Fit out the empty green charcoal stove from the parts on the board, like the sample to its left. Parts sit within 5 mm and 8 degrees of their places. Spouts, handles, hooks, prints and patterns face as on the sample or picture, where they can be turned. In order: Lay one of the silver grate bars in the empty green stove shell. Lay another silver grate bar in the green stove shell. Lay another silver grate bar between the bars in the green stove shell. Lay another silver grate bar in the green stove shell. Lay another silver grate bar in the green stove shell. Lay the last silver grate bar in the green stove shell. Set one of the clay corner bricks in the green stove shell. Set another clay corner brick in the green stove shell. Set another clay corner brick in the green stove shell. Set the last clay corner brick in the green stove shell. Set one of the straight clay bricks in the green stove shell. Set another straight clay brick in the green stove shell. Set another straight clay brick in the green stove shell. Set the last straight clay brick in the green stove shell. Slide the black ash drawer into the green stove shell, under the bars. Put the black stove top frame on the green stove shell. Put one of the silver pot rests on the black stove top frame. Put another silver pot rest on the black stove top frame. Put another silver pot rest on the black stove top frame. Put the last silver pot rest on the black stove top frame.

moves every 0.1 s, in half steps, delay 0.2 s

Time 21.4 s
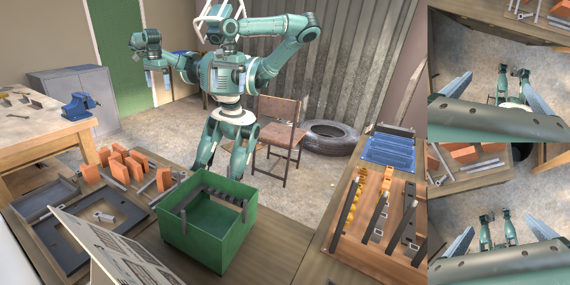C528 R433568511500600500421500561110e398526577 L510561472500600500421500561110e585508486

hold
R500494500 L500494500
R500480500e500482500 L500480500e500482500
R500464500e500464500 L500464500e500464500
R500452500e500454500 L500452500e500454500
R500452500e500456500 L500452500e499456502
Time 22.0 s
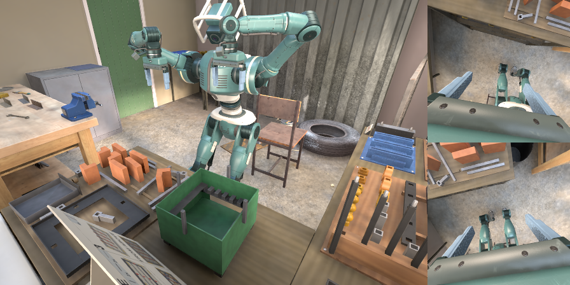C528 R433565511500600500421500561110e398524577 L510558472500600500421500561110e585507486

R500456500e500458500 L500456500e499456502
R500470500e497462501 L500470500e501460498
hold
hold
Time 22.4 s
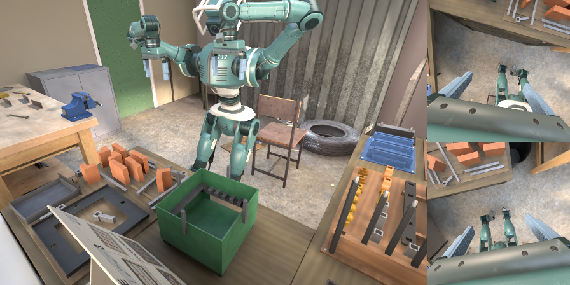C528 R433556511500600500421500561110e398515577 L510548472500600500421500561110e585498486

hold
hold
hold
R497504488497500501500
R494512472496500505500
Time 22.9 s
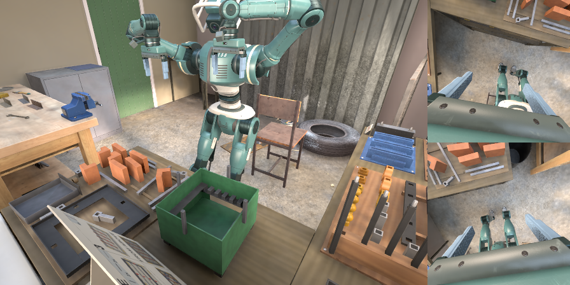C528 R433555511500600500421500561110e398512577 L510547472500600500421500561110e585495486

R487524449492500507500
R482534427488500510500
R479542412486500511500
R477544406483502512500e519512452
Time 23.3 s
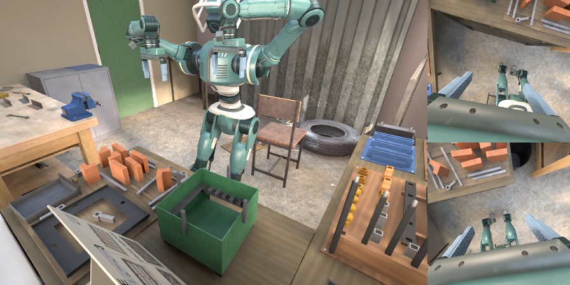C528 R431557506497600496421500561110e399513574 L510547472500600500421500561110e585495486

R476544404482502514500
R476542404482500514500
R476544404482500514500
R475546401480500513500
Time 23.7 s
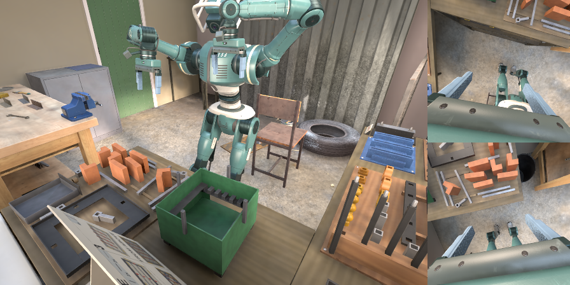C528 R426566486488598486422499562110e403516563 L510547472500600500421500561110e585495486

R477544402480500513500
R477542406482500514500
R480538414485500513500
R482532427486502511500
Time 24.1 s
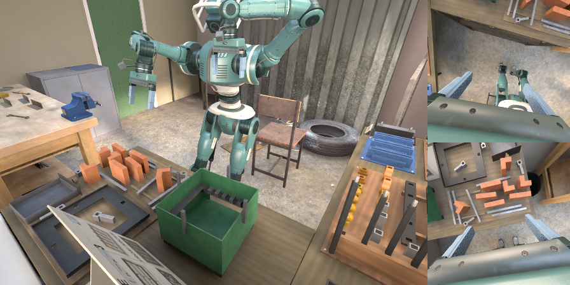C528 R421576466479594474422500562110e408523552 L510547472500600500421500561110e585495486

R485524444488502507500
R491516460490500506500
R494510475
R495504487
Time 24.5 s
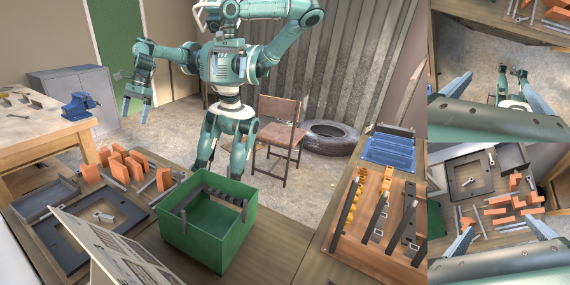C528 R417583451472590466422500563110e415529543 L510547472500600500421500561110e585495486

R498502495
hold
hold
hold
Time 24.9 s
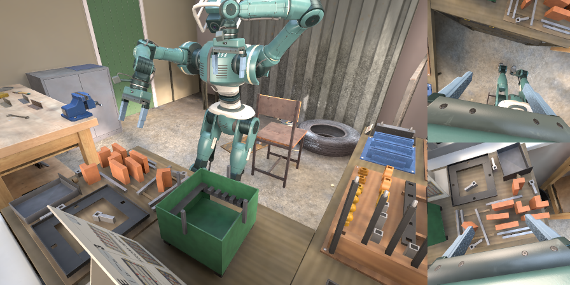C528 R416584447470588464422500563110e417531541 L510547472500600500421500561110e585495486

hold
R510500512
R523500527
R540500551
R553498568e475460537
R561498576e478462536
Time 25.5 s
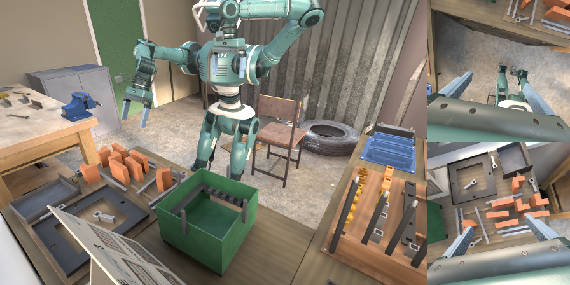C528 R419584450471588464422500563110e415530542 L510547472500600500421500561110e585495486

R558500573e483470530
R545502558 L500500500
R532500540
R520500523
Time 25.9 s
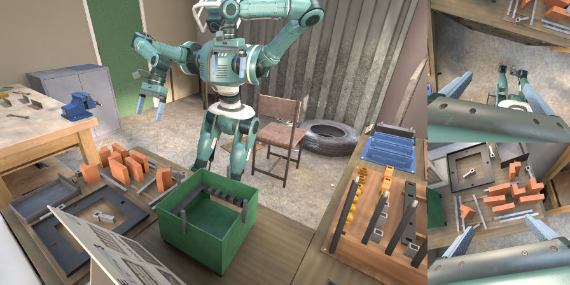C528 R430584464470588463422500563110e410523549 L510547472500600500421500561110e585495486

R509500513
R504500506
hold
hold
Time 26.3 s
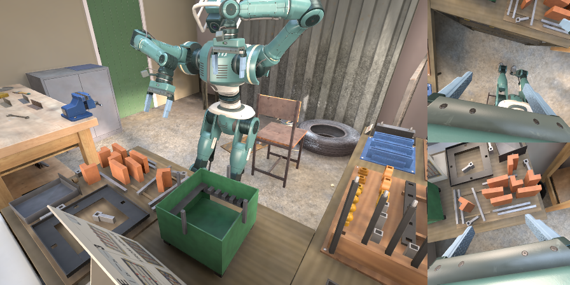C528 R435584470470588463422500563110e409521551 L510547472500600500421500561110e585495486

R500500500500500500460
R500500500500500500460
R498500499500500500460
R498500499500500500460
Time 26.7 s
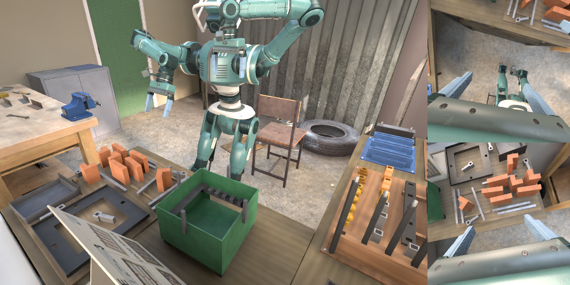C528 R435584471470588463422500563102e409521551 L510547472500600500421500561110e585495486

R500500500500500500460
R500500500500500500460
R500500500500500500460
R500500500500500500463
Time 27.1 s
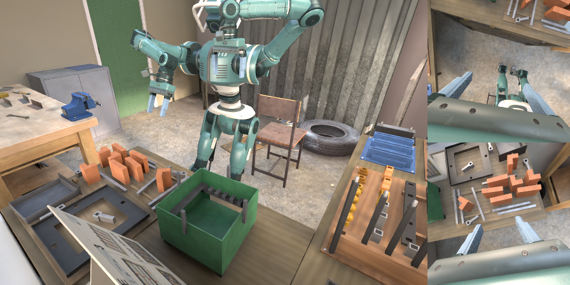C528 R435584471470588463422500563066e409521551 L510547472500600500421500561110e585495486

hold
hold
hold
hold
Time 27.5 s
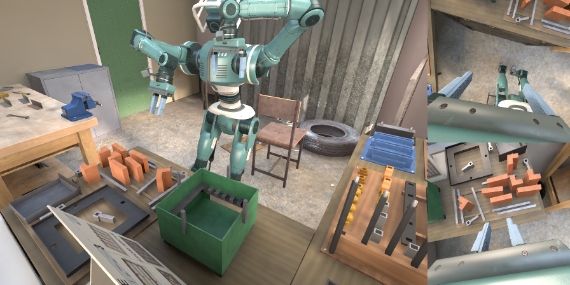C528 R435584471470588463422500563035e409521551 L510547472500600500421500561110e585495486

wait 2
B501501501
B504504504
B508508508
B512513513
B516518518
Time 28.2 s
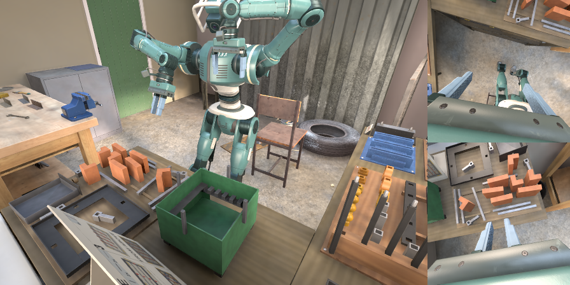C528 R436584470471588463422500562025e410521550 L511547472500600500420500561110e585495485

B521522522
B524525525
B527529528
B529532531
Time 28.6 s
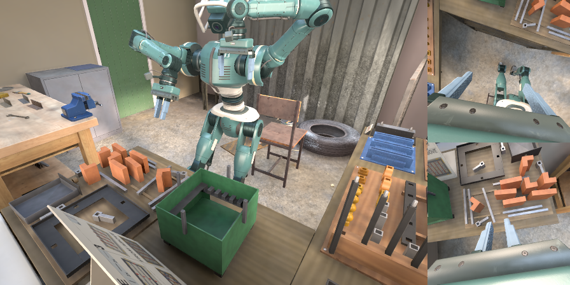C528 R441584459472588462419500559025e413521536 L516547464500600500418500557110e591495479

B532535534
B533537537
B535539538
B536539539
